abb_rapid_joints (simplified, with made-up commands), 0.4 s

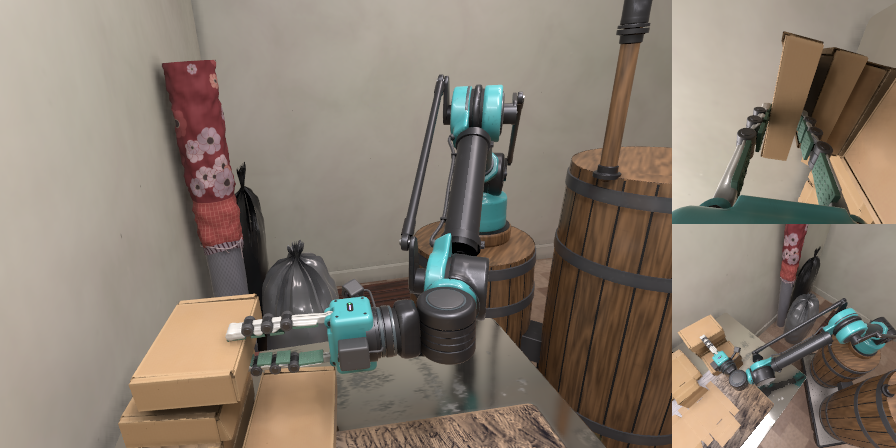R joints -106 59 121 92 -67 -1, 185 915 204, 78 63 -4, -2 -3 -100, 37. Camera -180 1179 535, 57 -73 -37, -80 -59 -7
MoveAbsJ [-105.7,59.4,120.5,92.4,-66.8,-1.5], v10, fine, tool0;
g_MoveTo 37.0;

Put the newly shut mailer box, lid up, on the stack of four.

MoveAbsJ [-105.7,60.8,123.0,91.2,-66.7,-0.5], v60, fine, tool0;
g_MoveTo 50.2;
